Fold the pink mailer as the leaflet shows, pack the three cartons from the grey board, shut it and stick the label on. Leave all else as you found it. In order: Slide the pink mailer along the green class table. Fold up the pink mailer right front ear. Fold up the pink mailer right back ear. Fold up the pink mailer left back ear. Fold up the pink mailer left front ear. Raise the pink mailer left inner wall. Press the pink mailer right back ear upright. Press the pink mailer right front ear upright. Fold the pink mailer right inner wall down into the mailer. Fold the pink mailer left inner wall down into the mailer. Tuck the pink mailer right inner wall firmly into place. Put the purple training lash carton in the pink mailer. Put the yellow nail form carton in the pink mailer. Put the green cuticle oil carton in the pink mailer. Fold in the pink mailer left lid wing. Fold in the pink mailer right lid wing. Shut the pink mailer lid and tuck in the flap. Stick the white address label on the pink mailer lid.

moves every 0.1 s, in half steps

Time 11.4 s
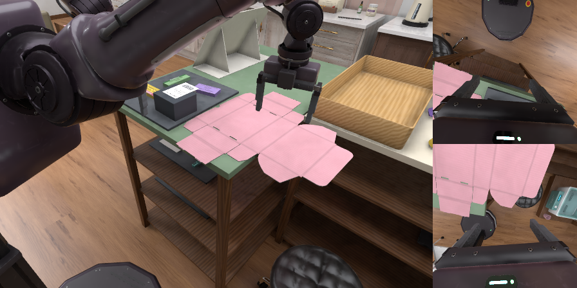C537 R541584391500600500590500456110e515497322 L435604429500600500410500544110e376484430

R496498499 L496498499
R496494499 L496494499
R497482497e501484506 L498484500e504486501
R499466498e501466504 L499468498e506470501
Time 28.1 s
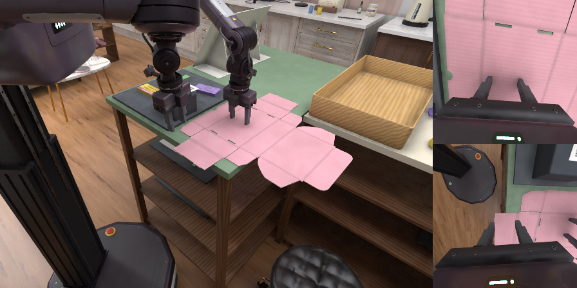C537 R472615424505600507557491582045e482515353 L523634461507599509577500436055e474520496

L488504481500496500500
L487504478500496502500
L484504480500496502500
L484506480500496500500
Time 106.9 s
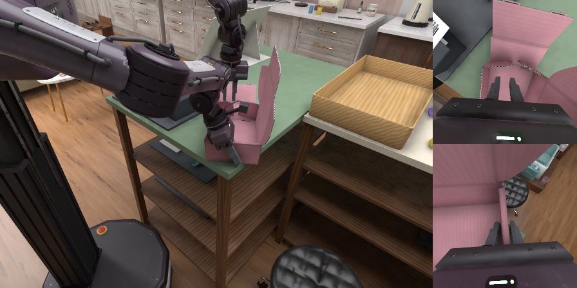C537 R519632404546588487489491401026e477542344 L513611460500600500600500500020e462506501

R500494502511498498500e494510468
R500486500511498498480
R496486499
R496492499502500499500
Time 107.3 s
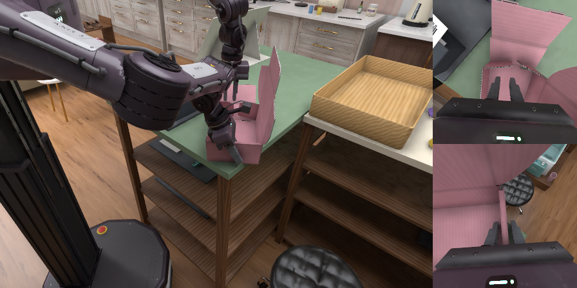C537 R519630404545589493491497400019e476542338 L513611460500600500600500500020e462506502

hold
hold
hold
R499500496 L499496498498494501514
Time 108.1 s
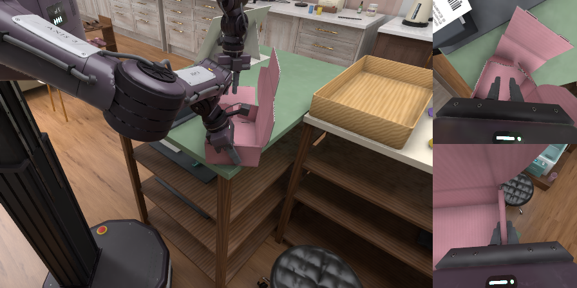C537 R518630401545589495491499400009e475544332 L513604460498599485592508539020e457507508

R492500475 L499472537468430521500e464514537
R492500473500498500500 L504482561465434526500e467520535
R492500473500498500500 L503488573464436530500
R490498473 L502492575464436530500
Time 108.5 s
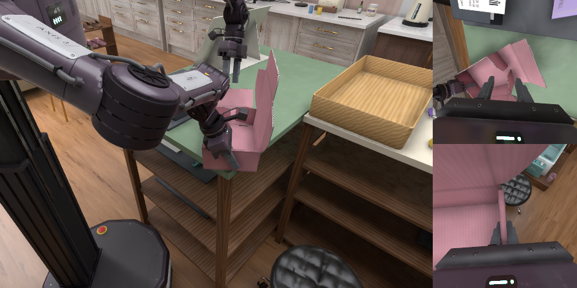C537 R516630395545589496493499400009e473543327 L514600472494591458556538573046e448511517

R490498473498498500500 L502504575463442532500
R490500473 L502520575465448533500
R496500483500498500500 L503544563468460531500
R498500491 L503564548467470525500e563556435
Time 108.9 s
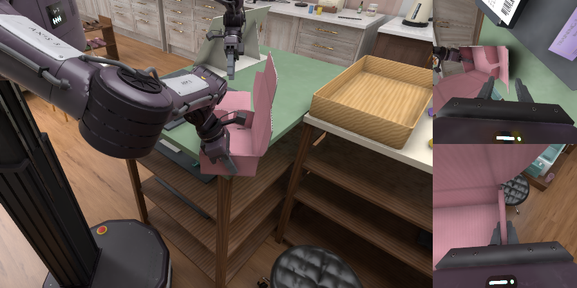C537 R515630391545589496494499400009e472542322 L515605489495574433513567573046e450519514

R499500498 L505578522470484515500e556576423
L500584502472496505500e538604419
L492554490484500500500e516582442
L490518491e504534476
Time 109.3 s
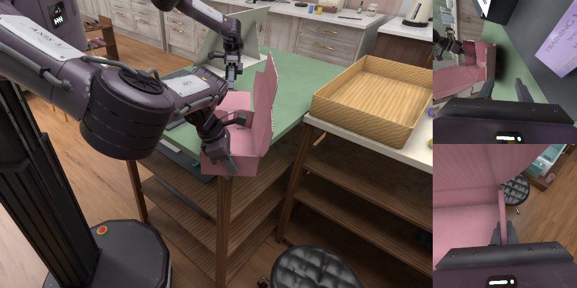C537 R515630391545589496495499400009e472542321 L516621492495559419502581559046e458536500

L495500495500500498500e502510492
hold
hold
hold
hold
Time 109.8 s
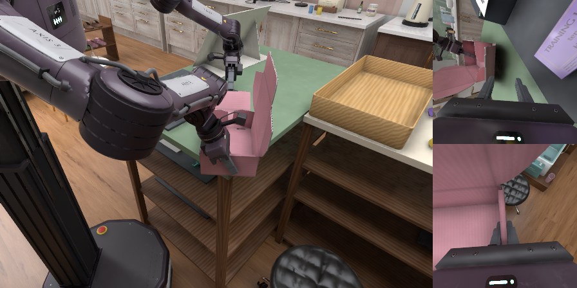C537 R515630391545589496494499400009e472542322 L516621491496559419503581559046e458537500

L495496495
R498498493 L494494492
L494494492
R497500495
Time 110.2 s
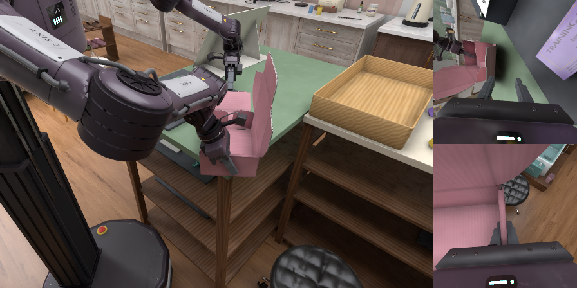C537 R515630390545589496494499400009e472542321 L515621491496559419503581559046e458536501

hold
hold
L497510487500500500481
L497526477500500500463
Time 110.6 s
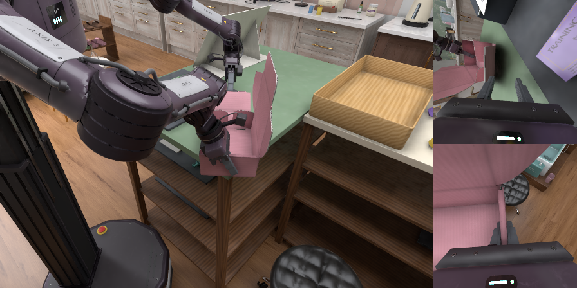C537 R515630390545589496494499400009e472542321 L515623489495559419503581559046e458537500

L496532472
L496530472500502498463
L496520458
L493512445
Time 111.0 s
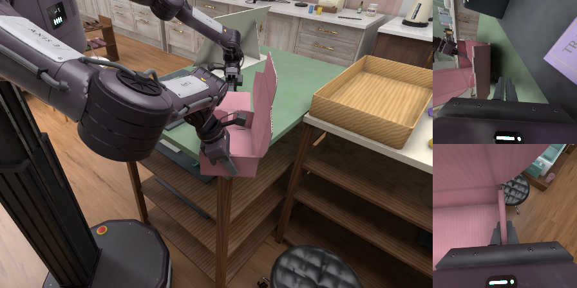C537 R515630390545589496494499400009e472542321 L516629482495559419504581559004e459541497

L492504438
L490502440
L491494446
L493486453
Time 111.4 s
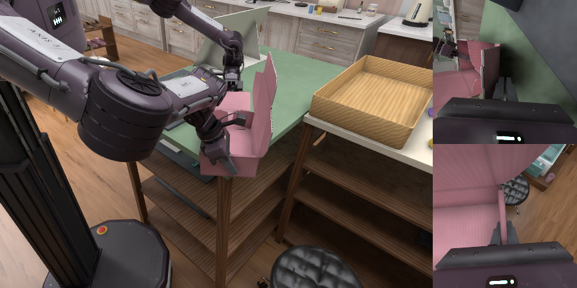C537 R515630390545589496494499400009e472542321 L515629470495559419504581559004e457540499

L494478459
L492470459
L492464451498500501500
L492462440
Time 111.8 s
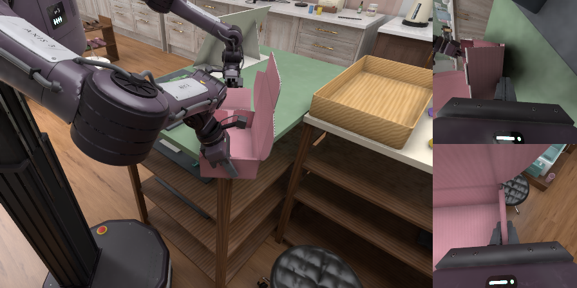C537 R515631387545589497495500400011e471541318 L514624465496561421503579561000e452538506

L492466430
L492470422494504499540
R500494527496502499490 L492468424492504500540
R498494533496502499493 L493464428490506500540
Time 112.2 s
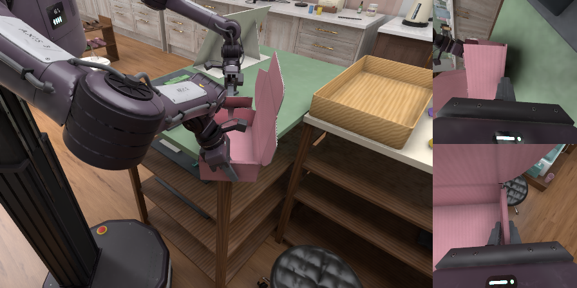C537 R515631386545589498495500400012e470541316 L514617459497561421503579561007e448538511

L493464428490506500540
L494474468498500501531
L495482486
R499498498498500500497
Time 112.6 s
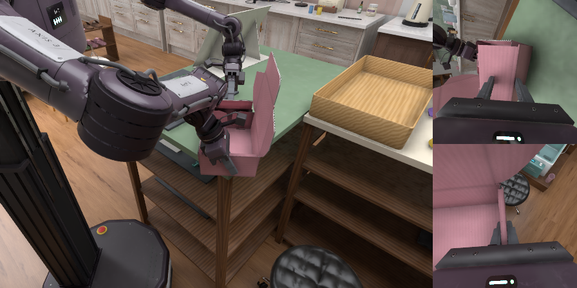C537 R515630390545589496495499400009e472542321 L514613451495559420504581559047e447538512

R499498496498500500504
hold
hold
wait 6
L496500499
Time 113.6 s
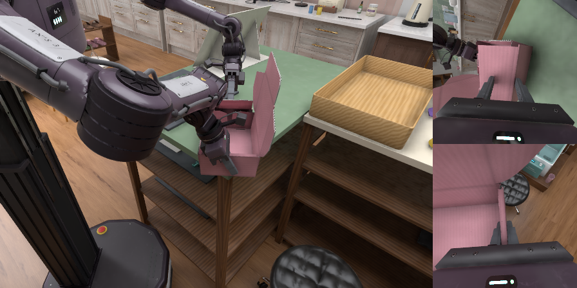C537 R515630390545589496495499400009e472542321 L514613451495559419504581559046e447538512

hold
hold
hold
L495510478519498497500
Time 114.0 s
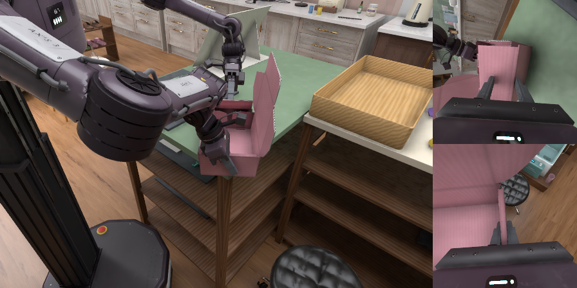C537 R515630390545589496495499400009e472542321 L514613451496561421503580560047e447538512

L495520462541496492500
L500520467553494484500
L505518481559492479500
L507518489558490473500
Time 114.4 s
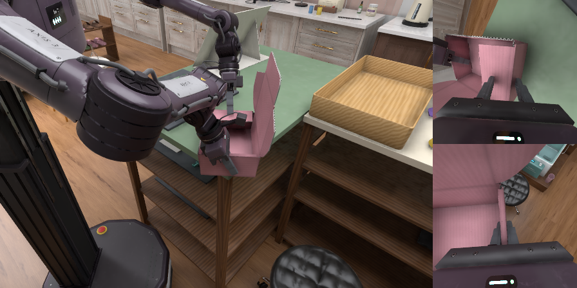C537 R515630390545589496495498400009e472542321 L514618445508587451508548587046e445537514

L508520492557490471500
L510526494556488466500e527502476
L514530495552488463494
L513532505548490464500
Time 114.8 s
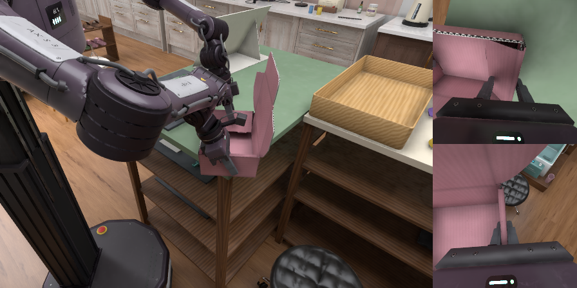C537 R515630390546589496494498400009e472542321 L517623444535593490507508599047e449537510

L510534517543492467500
L505532520534492479500
L502524517527494492460
L500514510517496498460
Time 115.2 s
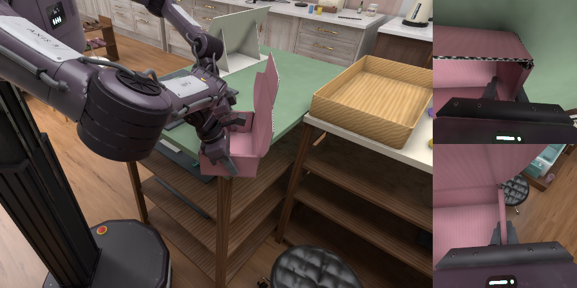C537 R515631390546589496494499400009e472542321 L518628447546588513502485599031e453541504

hold
hold
hold
hold
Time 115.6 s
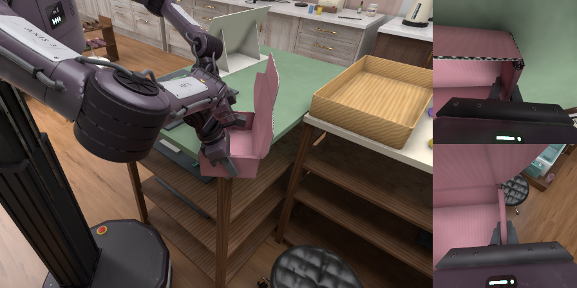C537 R515631389545589496495499400009e472542320 L518628449546588512502485599017e452541505

L497516495504498499497
L499524496500500498500
L499530496501500496500
L500536498501498494500
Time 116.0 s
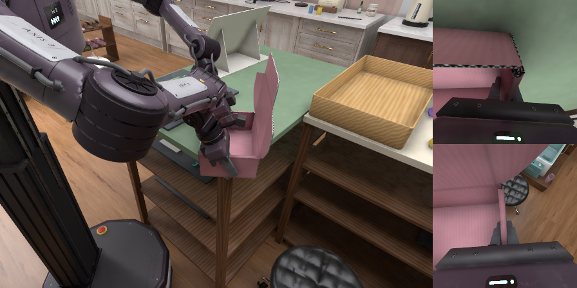C537 R515631389546589496494499400009e472542321 L519630449548587510503487599018e451541506

L503532497501498494500
L501528496499500496500
L499526498
L499524498503498497508
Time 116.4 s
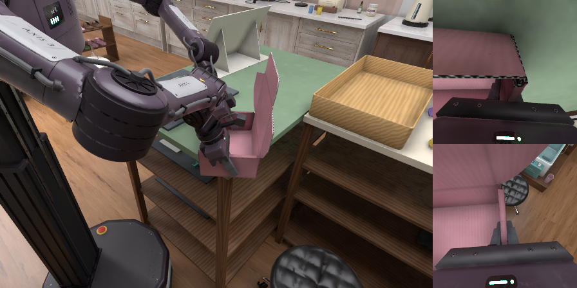C537 R515630389546589496494498400009e472542321 L519632449549587508503489599018e451541506

R499500506
hold
hold
L499516496498500500518
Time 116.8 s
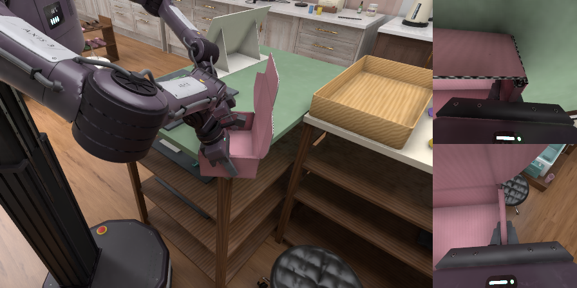C537 R515631389546589496494499400009e472542321 L519632448549587508503489599024e451542506

L497508495494502501500
L497500495492500500500e499492506
L497494497492500500500
L497488497492502500500
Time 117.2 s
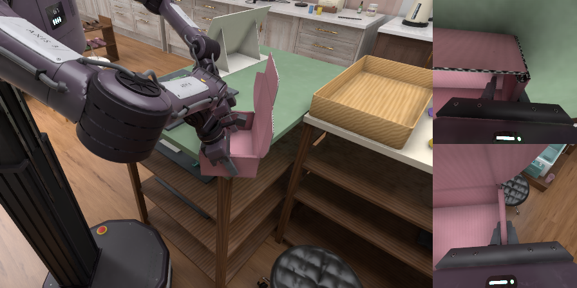C537 R515631390546589496494499400009e472542321 L519632448546589502504495600035e450540508

L494478499491504502500
L476444498494506507500
L459414500499510512500
L460404511504528526500e506448516
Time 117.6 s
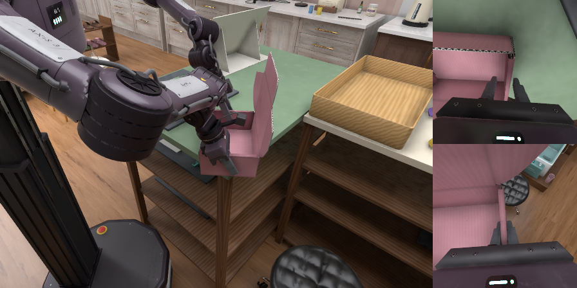C537 R515630390546589496494498400009e472542321 L513618448539592496513499599035e447536512

L465410526506550541500
L475422552508566541500
R500500502 L480438573508576535500e506436510
R497498514500498500500 L476452589508572527500e499422514
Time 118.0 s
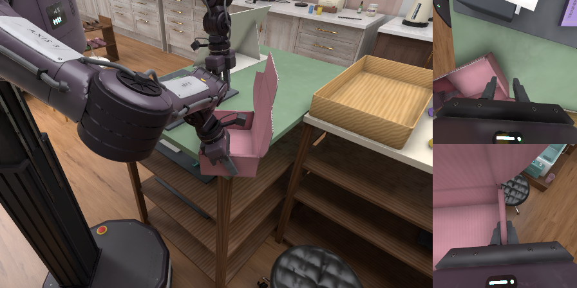C537 R515630390546589496495499400009e472542321 L508603461509599490560502580035e448522516

R496498526500496500500e505502512 L473460601507560520500e487426518
R494498532498496500500e509502531 L464474613505536512500e462438530
R494498533498496500500e510502535 L455488623504514501500e434456543
R494498532500494500500e507504531 L451498626503504497500e421484546
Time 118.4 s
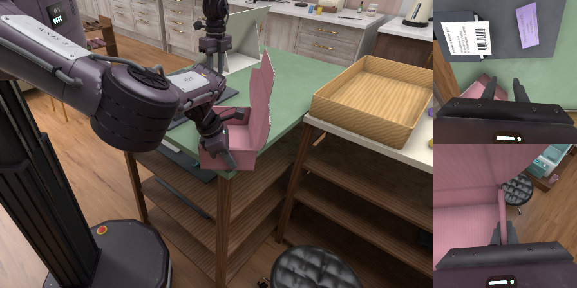C537 R514630397546589498498499400009e473543327 L499598486502600493576504565035e438508523

R494498532500494500500e507502529 L451498624500504498500e420502540
R497500530500496500500 L446498619500504498500e418508531
R498500526500496500531 L439498615503502497512
R496500516 L426494608505496497500
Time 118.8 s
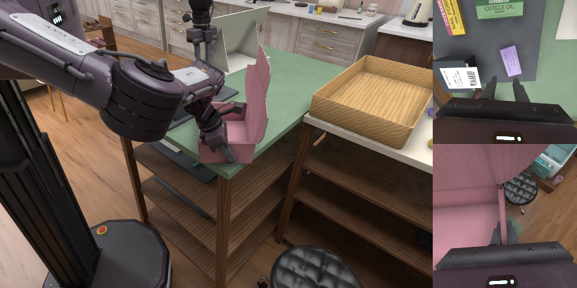C537 R514630404546589499501499400009e474543332 L487598513504600493577502563035e417510532

L412492598507490498524
R497498497 L400490587506488499500
L396490582504488499537
L395490577504486499500
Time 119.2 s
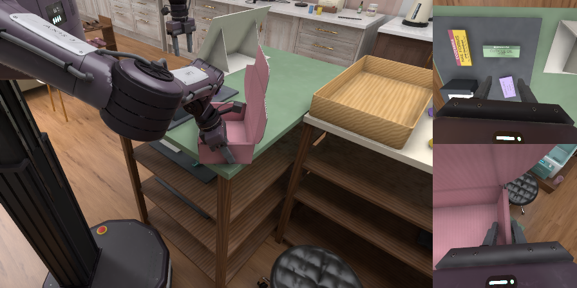C537 R514630405546589500501499400037e475543332 L465596533505600497571498570063e392514533

R497492497 L393492577506486499529e403500483
R480460497500498502500e500500502 L393492577506486499500e413472477
R466424496500492508500e506480491 L400490572506486499500e430456475
R463408493500478525500e513456481 L438490544e463468485
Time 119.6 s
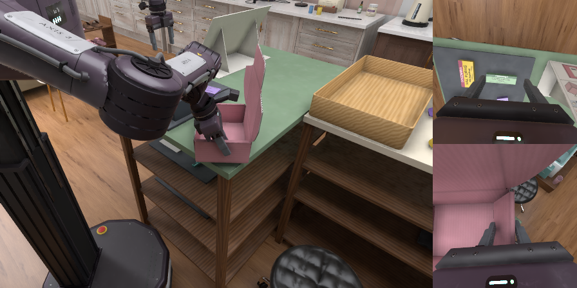C537 R509619404541591502507499400040e475542330 L442595549506600502564495577085e371510527

R466404486499460537500e519424472 L478494513
R479412476498440533500e517396455
R492422465499424520504e504392441
R493424461502416515500e491402442
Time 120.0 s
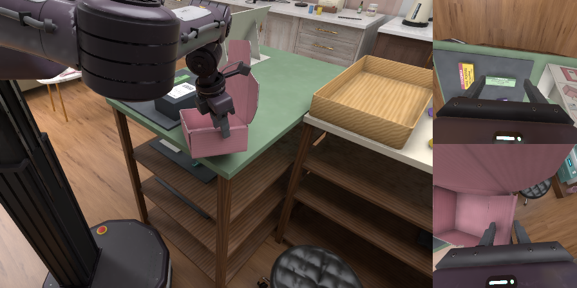C537 R505601399517597514553503415040e477522320 L442595550506600502564495577085e370509526

R495424460503416513505e485424451
R510432461508418508500e480450454
R528444462514422501500
R558460467527434492500
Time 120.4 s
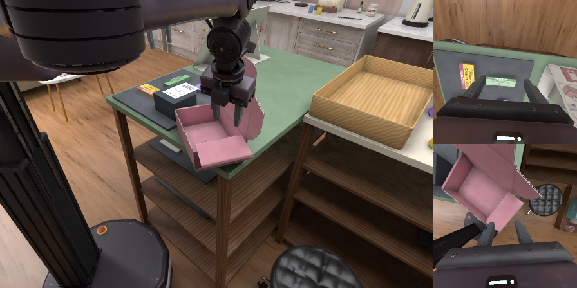C537 R510587391502596528591510461045e473510309 L442595550506600502564495577085e369510526

R581470471539442483500
R590478470544446480500
R585480473542450479500
R549488483526468486500
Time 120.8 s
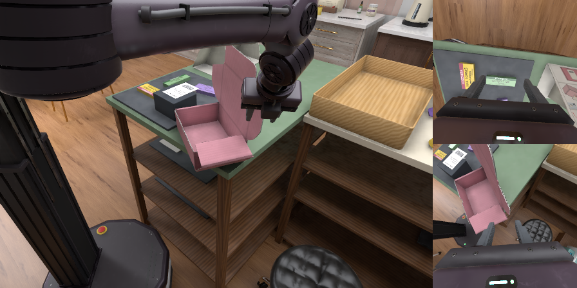C537 R528583385497583556600503500045e469512303 L442594550506600502564495577085e370510526

R514494495
hold
hold
hold
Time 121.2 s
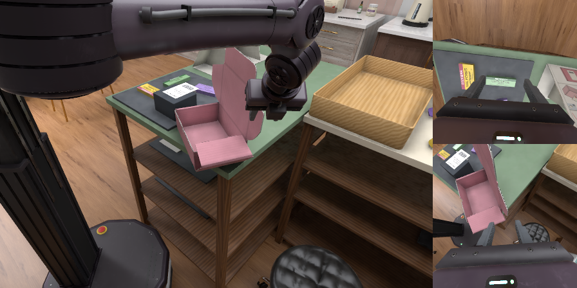C537 R529582386497582557600502502045e469512303 L442595550506600502564495577085e369510526

R499500496
L501498496
L503498497
hold
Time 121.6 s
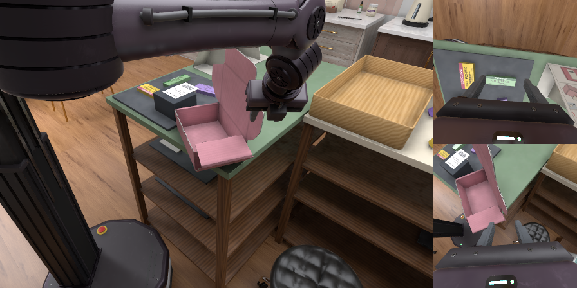C537 R529583385497582557600502502045e469512303 L443595550506600502564495577085e370510527

hold
L496496499
hold
L520498476498492500486e520488509
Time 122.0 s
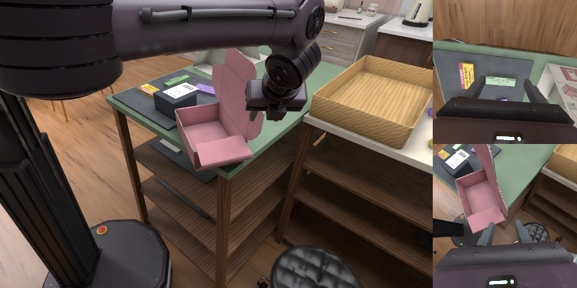C537 R529583385497582557600502502045e469512303 L443594550506600502563495577085e370510526

L562502439496480499500e555474520
L591506413494472499473e580484526
L598508403492470498500e585516525
L598504404493470496460
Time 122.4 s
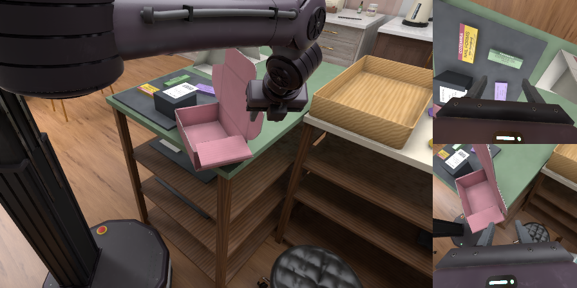C537 R529583385497582557600502502045e469512303 L463596531508600498546498589070e384508531

L591504405495470497467
L580506400492468498473
L567510393492466498500
L550514389492466498500
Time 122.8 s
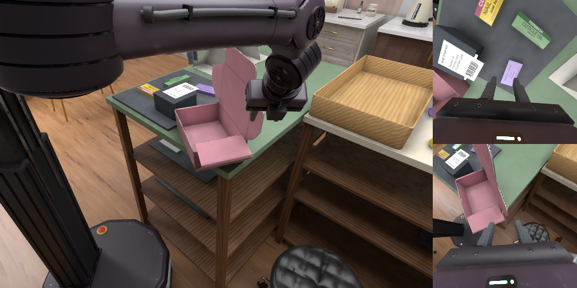C537 R529583385497582557600502502045e469511303 L481598509509599495522503597036e403513533

L531516388493464496500
L516518391491464496500
L506520390491466496500
L504520390493466496500
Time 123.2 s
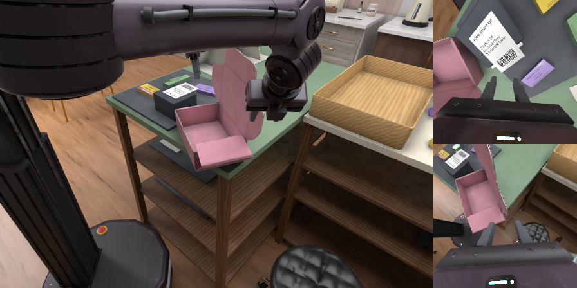C537 R529583385497582557600502502045e469511303 L485603484514599492496508600036e415518532

L502520389492466498500e566524481
L504520390490466498500e570526474
L506520390492466498500e576532467
L502516416494472499500
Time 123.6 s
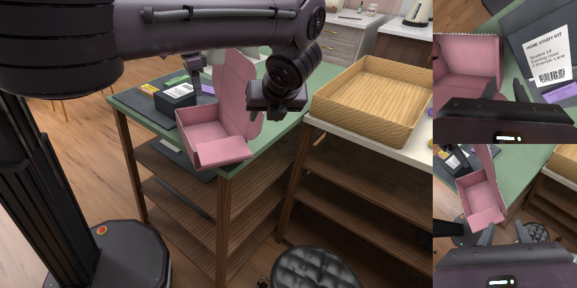C537 R529583385497582557600502502045e469511303 L486608460517598490471514595036e430524526

L499506461
L496500493
hold
hold
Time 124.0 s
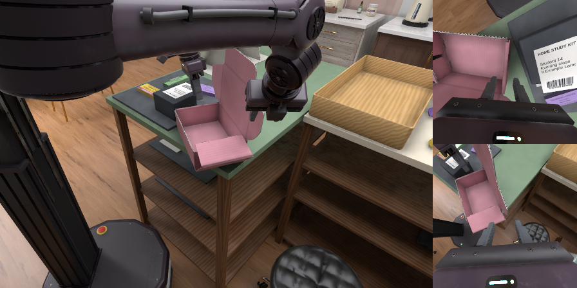C537 R529583385497582557600502502045e469511303 L486608458518598490468515594036e433526525

hold
hold
L500500502
hold
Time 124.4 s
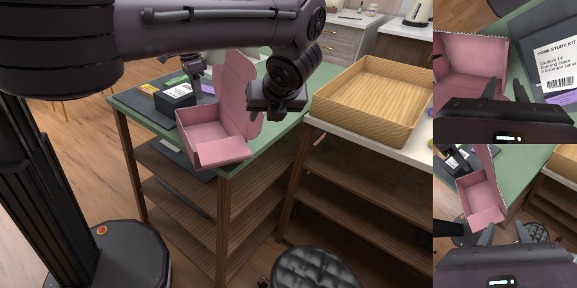C537 R529583385497582557600502502045e469511303 L486608458518598490468515594036e433526525

hold
hold
hold
L499530494506500501500
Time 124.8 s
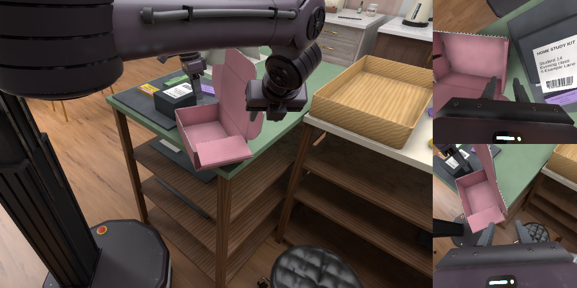C537 R529583385497582557600502502045e469511303 L487609458518598491468515594036e433526525

L503558488512498503500
L503564488512498503500
L502556492508500502500
L499550496
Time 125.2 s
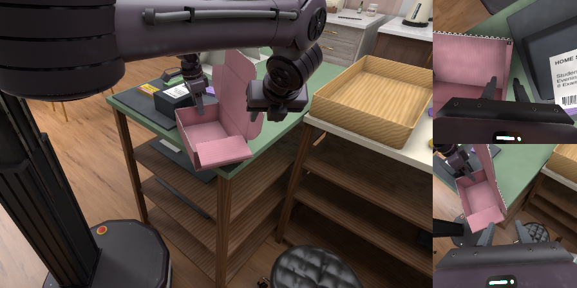C537 R529583385497582557600502502045e469511303 L487623456515599498467507594036e440532519

L496542499500500500464
L496524499500500500500
L498506500
hold
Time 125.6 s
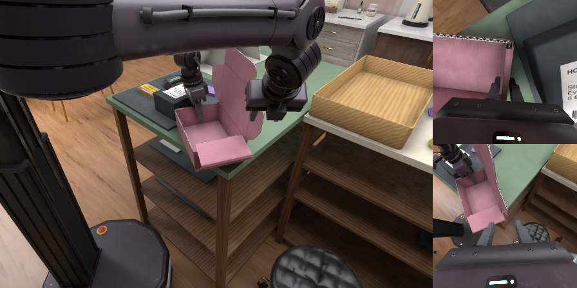C537 R529583385497582557600502502045e469511303 L487628456515599498467507594013e440535518

hold
hold
L500498500
L511492507502506500500
